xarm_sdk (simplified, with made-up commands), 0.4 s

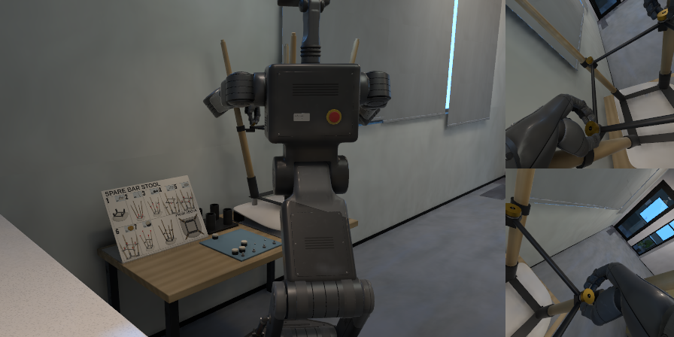R 654 -198 1048, -1 -4 -100, 81 -59 2, 25, tips 15 29 124, 24 68 125, 6 70 125, -10 41 57, -22 41 51. L 686 144 1048, 0 3 -100, -87 50 2, 24, tips 17 -28 124, 23 -66 124, 6 -69 125, -10 -40 58, -22 -40 53. Base. Camera -1428 278 1266, 98 -6 -21, -6 -100 0
right.set_servo_cartesian([653.8, -198.2, 1047.9, 179.0, 2.0, 54.1])
right.set_gripper_position(222)
right.move_thumb(15.0, 28.9, 123.9)
right.move_index(24.1, 68.0, 125.1)
right.move_middle(6.4, 70.0, 125.3)
right.move_ring(-9.8, 40.7, 56.9)
right.move_little(-22.1, 40.8, 51.3)
left.set_servo_cartesian([685.7, 143.6, 1047.7, 178.9, 1.5, -120.0])
left.set_gripper_position(212)
left.move_thumb(16.5, -28.4, 124.0)
left.move_index(23.5, -66.1, 124.2)
left.move_middle(6.4, -68.6, 125.0)
left.move_ring(-9.6, -39.9, 58.2)
left.move_little(-21.9, -39.9, 52.7)
base.move(0.0, 0.0, 0.0)

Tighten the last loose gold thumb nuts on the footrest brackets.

right.set_servo_cartesian([653.0, -199.7, 1047.1, 181.0, 1.8, 103.2])
right.set_gripper_position(261)
right.move_thumb(15.0, 25.5, 123.9)
right.move_index(23.7, 69.3, 125.0)
right.move_middle(6.4, 72.4, 125.3)
right.move_ring(-9.9, 40.7, 58.7)
right.move_little(-21.3, 41.1, 51.4)
left.set_servo_cartesian([685.7, 142.6, 1047.0, 180.4, 2.0, -71.1])
left.set_gripper_position(245)
left.move_thumb(16.6, -27.4, 123.2)
left.move_index(23.5, -68.0, 124.2)
left.move_middle(6.4, -70.6, 124.5)
left.move_ring(-9.9, -40.6, 57.8)
left.move_little(-21.7, -39.8, 52.9)
base.move(0.1, 0.1, 0.0)
